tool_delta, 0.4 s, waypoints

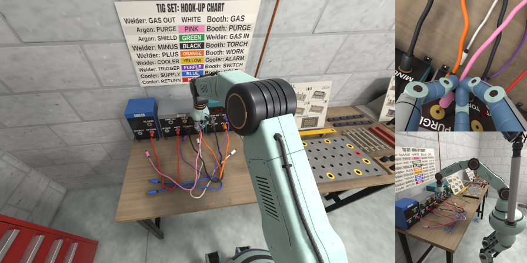R 9 546 558, -1 100 7, -99 0 -12, 0, tips 0 -12 147, 4 4 148, -5 4 143. Base. Head -8 46. Camera 685, 0 72 69, 100 0 0

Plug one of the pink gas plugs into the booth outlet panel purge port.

R489500502500500500531t500527483i466479467m523485480 B500500500
